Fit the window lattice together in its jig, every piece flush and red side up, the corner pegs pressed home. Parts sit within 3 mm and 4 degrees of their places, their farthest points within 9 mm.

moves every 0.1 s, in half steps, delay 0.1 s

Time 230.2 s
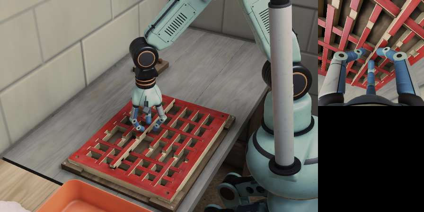C535 R491706514505600498413505550030t500477647i520512646m480512646e553587531

R503516499i501500500
R501520498
R501522498m499500501
R500520500i501500501
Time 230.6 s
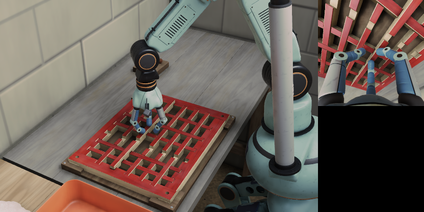C535 R492708514504600498413505550030t500477647i520512646m480512646e552588531

R502516501
R502522501
R500520500
Ri501502501
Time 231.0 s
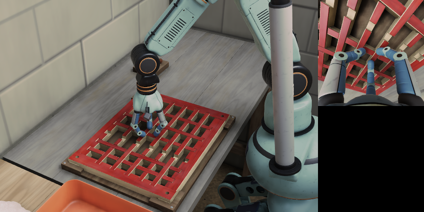C535 R492711514504600498413505550030t500477647i520510646m480511646e550588530

Rm500502501
Rm500503501
Ri501503502m500503502
R500504500
R500494500500500500500i501504502
R500484500m499503502
R500474500i501501500m500501500
